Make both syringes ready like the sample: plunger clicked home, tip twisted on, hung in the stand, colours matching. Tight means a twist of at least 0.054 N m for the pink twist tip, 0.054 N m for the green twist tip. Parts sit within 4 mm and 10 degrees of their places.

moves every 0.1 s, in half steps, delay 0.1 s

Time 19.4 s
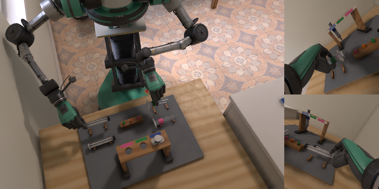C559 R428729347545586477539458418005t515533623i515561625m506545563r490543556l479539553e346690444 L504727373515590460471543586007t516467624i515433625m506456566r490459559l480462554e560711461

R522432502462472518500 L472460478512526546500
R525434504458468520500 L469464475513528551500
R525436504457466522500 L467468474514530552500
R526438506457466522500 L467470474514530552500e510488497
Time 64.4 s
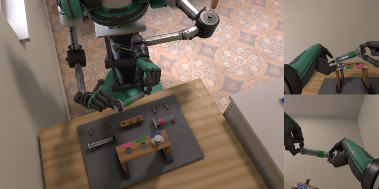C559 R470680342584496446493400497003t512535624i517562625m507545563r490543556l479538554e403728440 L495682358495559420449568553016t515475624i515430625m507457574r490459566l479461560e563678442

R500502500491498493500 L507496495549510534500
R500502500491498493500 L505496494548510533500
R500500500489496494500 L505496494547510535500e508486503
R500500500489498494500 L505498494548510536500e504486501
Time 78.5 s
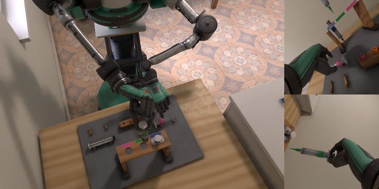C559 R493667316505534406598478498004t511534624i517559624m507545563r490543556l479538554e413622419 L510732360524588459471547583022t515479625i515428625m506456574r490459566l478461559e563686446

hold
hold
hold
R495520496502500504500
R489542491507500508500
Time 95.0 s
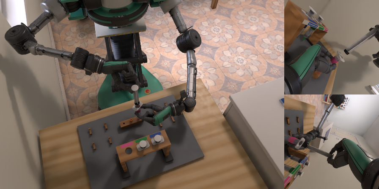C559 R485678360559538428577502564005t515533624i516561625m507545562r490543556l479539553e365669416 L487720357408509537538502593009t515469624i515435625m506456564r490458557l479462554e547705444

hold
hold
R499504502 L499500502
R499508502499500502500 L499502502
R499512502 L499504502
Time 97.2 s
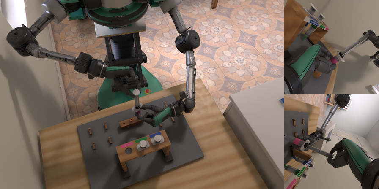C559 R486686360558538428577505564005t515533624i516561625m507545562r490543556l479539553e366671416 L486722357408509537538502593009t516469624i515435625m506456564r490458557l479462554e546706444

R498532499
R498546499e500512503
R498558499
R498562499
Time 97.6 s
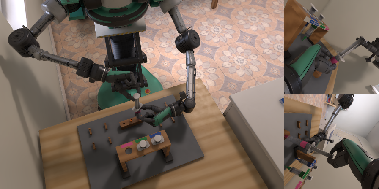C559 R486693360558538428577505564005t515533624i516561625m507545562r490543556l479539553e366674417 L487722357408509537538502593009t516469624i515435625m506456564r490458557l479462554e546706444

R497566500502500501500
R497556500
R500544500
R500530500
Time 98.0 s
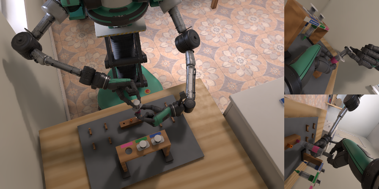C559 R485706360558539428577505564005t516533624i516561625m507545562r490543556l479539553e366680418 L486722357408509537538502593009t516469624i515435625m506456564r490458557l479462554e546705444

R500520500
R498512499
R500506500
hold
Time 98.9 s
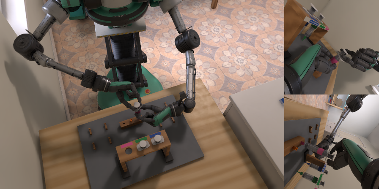C559 R485710360558539428577505564015t514525624i516564625m507545562r490544556l479538554e366683418 L486722357408509537538502593008t516469624i515435625m506456564r490458557l479462554e546705444

Rt499495500i502504500
Rt499499500i502504500
Ri502505500
Ri502505500
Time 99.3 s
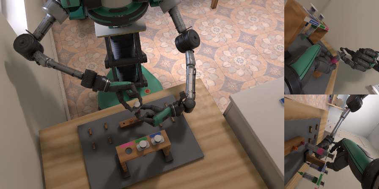C559 R485710360558539428577505564024t513518624i517568625m507545562r490544556l479537554e366683418 L486722357408509537538502593008t516469624i515435625m506456564r490458557l479462554e546705444

Ri502506500
Ri502507501
Ri503508501
Ri503508501
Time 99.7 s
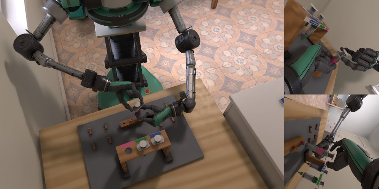C559 R485710360558539428577505564027t513519624i519575625m507545562r490544556l479537554e366683418 L487722357408509537538502593009t516469624i515435625m506456564r490458557l479462554e546705444

Ri503505500
Ri501499500
Ri499495500
R500490500499498502500i499495500
R500480500499494502500i499496499
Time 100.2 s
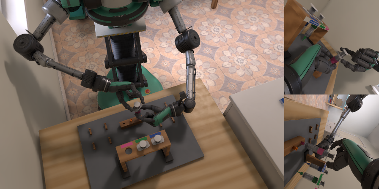C559 R485710360558539428577505564029t513519624i522580626m507545562r490544556l479537554e366683418 L486722357408509537538502593008t516469624i515435625m506456564r490458557l479462554e546705444

R498470499500490500500i499495499
R497470500501488498500i499498500
R495474496498488496500i500500501e501502498
R490480490497488495500i500501500
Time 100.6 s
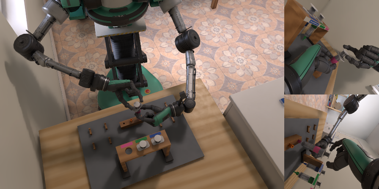C559 R485705360562539432573505569026t513519624i520574625m507545562r490544556l479537554e367683418 L486722357408509537538502593008t516469624i515435625m506456564r490458557l479462554e546705444

R482488483493490489500
R478494480492490484500
R475502480492492484500
R479502481493492487500
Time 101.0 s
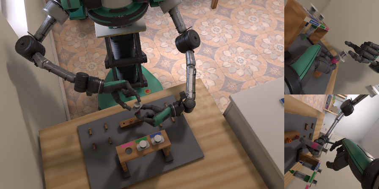C559 R483702358569532435568503574026t513519624i521574625m507545562r490544556l479537554e367687419 L487722357408509537538502593008t516469624i515435625m506456564r490458557l479462554e546706444

R487506487495496491500
R494510495
R497514498
R497514498
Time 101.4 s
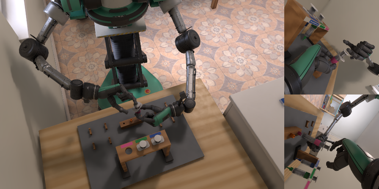C559 R480703355574524437565500576026t513519624i521574625m507545562r490544556l479537554e367692421 L486722357408509537538502593008t516469624i515435625m506456564r490458557l479462554e546706444

R498514499500498500500
R498516499i502501501
R498520499i503502501
R498524499i503502501 L500500500
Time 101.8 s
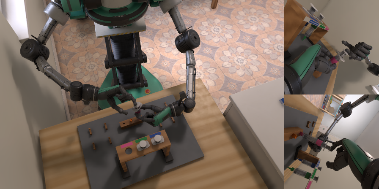C559 R479705355574523437565500576026t513519624i519575625m507545562r490544556l479537554e368694422 L486722357408509537538502593008t516469624i515435625m506456564r490458557l479462554e546706444

R498530499
R500534497i502500500
R500534497
R498534499
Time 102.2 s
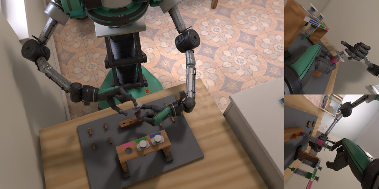C559 R479706354575522437565499576028t513519624i516577626m507545562r490544556l479537554e368695422 L486722358408509537538502593008t515469624i515435625m506456564r490458557l479462554e546706444

R498532499
hold
Ri504498501
hold
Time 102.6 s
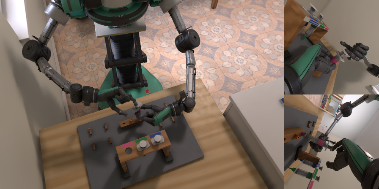C559 R479706354575522437565498576029t513519624i513579625m507545562r490544556l479537554e368696422 L486722358408509537538502593008t515469624i515435625m506456564r490458557l479462554e546706444

hold
R501532498
R500536500
R500540500i503498500
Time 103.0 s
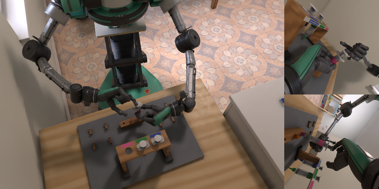C559 R479707354575522437565498576029t513519624i513580626m507545562r490544556l479537554e368696422 L487722358408509537538502593008t515469624i515435625m506456564r490458557l479462554e546706444

R500542500i503498500
R501542498500500510500
hold
hold
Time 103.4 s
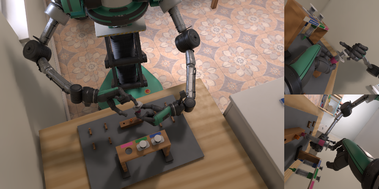C559 R479707354575521437565497576030t513519624i513582625m507545562r490544556l479537554e369697423 L487722358408509537538502593008t515469624i515435625m506456564r490458557l479462554e546706444

Ri502497500
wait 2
R502532501t503501500i503494500m499498512r500497510l500502505e495488496
R503524502
R503514502t502501500
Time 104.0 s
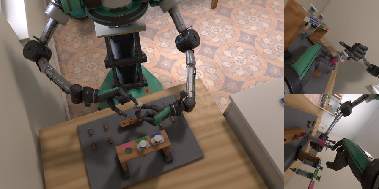C559 R479707354575521437565497576030t513519624i512583625m507544565r490542558l478538555e368697423 L487722358408509537538502593009t515469624i515435625m506456564r490458557l479462554e546706444

R503504502i502494501
R503496502i502495501
R504486501i502498500
R506480502t500508499i502493499m500500499r500500499l501500499
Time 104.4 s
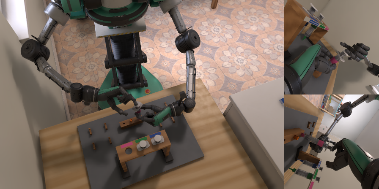C559 R479706355574524437565499576026t515519624i514577625m506543574r490541566l478539559e368694422 L486722357408509537538502593009t516469624i515435625m506456564r490458557l479462554e546706444

R505478504t501514498i502487498m500500497r500500497l501500497
R508484509503500505500t501518496i502483497
R513494516505500509500t499493501i499504501m500500502r500500502l500500501
R519500521508500512500t499487502m500500502r500500502l500500502
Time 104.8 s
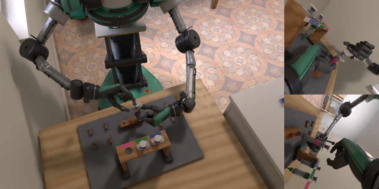C559 R480703355574526437565500576007t516532622i517564623m506543571r490540563l479539557e367692421 L486722357408509537538502593009t516469624i515435625m506456564r490458557l479462554e546706444

R523508523510500513500m500500502r500500502
R521510519508500512500r500500501l500500501
R516514515508500509500e505482491
R508520509
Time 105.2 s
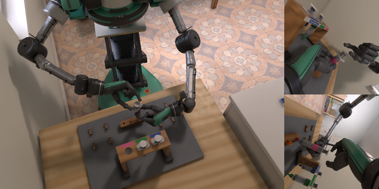C559 R484704360571535439565502576024t515520624i515574625m506543574r490540566l479539559e368688419 L486722357408509537538502593009t516469624i515435625m506456564r490458557l479462554e546706444

R502526504m500501501
R500528500
R500520500499500502500
R502512501
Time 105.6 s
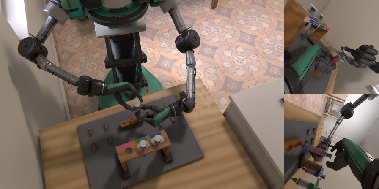C559 R485709361570538440565501576025t515519624i515574625m506544574r490540566l478539559e369688418 L486722357408509537538502593009t516469624i515435625m506456564r490458557l479462554e546706444

hold
R500502500
hold
hold
hold
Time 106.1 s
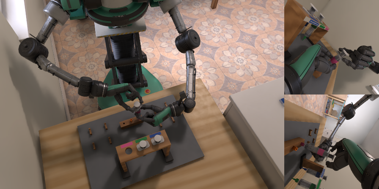C559 R485711361570538440565502576025t515519624i515574625m506544575r490540566l478539559e369689419 L486722357408509537538502593009t516469624i515435625m506456564r490458557l479462554e546706444

R499498502501500498500t500505500i500495500
R497498500501500496500
R497500500503502492500t500505500i500495500
R497502500507504491500t500504500i500495500
R498500499510506490500t500504500i500495500
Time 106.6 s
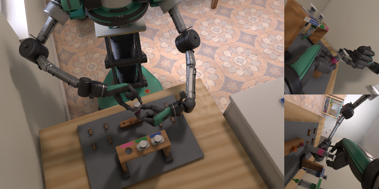C559 R485710361571537440565499576018t515524624i515570625m506544575r490540566l478539559e369690419 L486722357408509537538502593009t516469624i515435625m506456564r490458557l479462554e546706444

R500500500509506492500t500504500i500495500
Rt500504500i500494500
Rt500504500i500494500
R500500500501500498500t501504500i500496500
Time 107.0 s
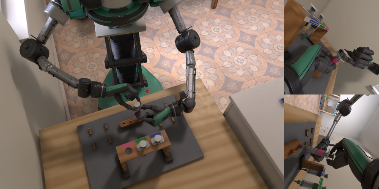C559 R485710361571537440567491573010t514528624i515564626m506544575r490540566l478539559e368692420 L486722357408509537538502593009t516469624i515435625m506456564r490458557l479462554e546706444

R498500499t501504500i500500499
Rt501504500
Rt500505500
Rt500503500
Rt501504499i501494499m500499499r500500499
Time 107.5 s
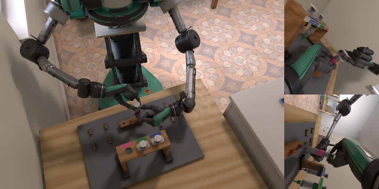C559 R485710361571537440567490573006t514533625i515564625m506544575r490540566l478539559e368692420 L486722357408509537538502593009t516469624i515435625m506456564r490458557l479462554e546706444

Rt502509497i502488497m500500497r500500497l501500498
Rt502513495i502484495
Rt501508497i501490497m500500497r500500497l501500497
Rt501504498i501494498m500500497r500500497
Rt501505499m500500497l500500498
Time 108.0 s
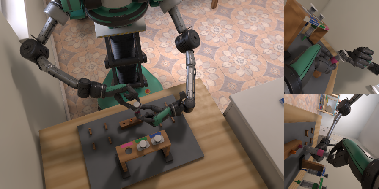C559 R485710361571537440567490573004t515534624i515562625m506544572r490540563l479539557e368692420 L486722357408509537538502593008t516469624i515435625m506456564r490458557l479462554e546706444

Ri501495499m500500497r500500497l500500498
Rm500500497l500500498
Rt502511497i502489497m500500497r500501498l500501498
Rt503519493i503480493m500500497
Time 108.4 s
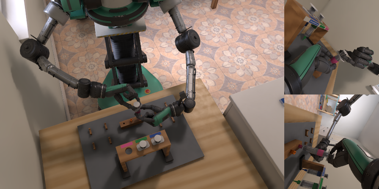C559 R485710361571537440567490573005t515533624i516563625m506544568r490540560l479539554e368692420 L486722357408509537538502593009t516469624i515435625m506456564r490458557l479462554e546706444

Rt503522491i504477491m500500497r500501498l500501498
Rt503523491i504476490
Rm500501498r500501498l500501498
Rt502527489i501471487
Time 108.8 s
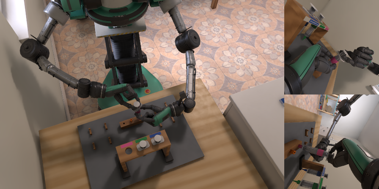C559 R485710361571537440567490573003t516535624i519562626m506544565r490541558l478541552e368692420 L486722357408509537538502593009t516469624i515435625m506456564r490458557l479462554e546706444

Rt501532485i500467483
Rt503534483i502465481r499501499l502497503
hold
Ri506465481
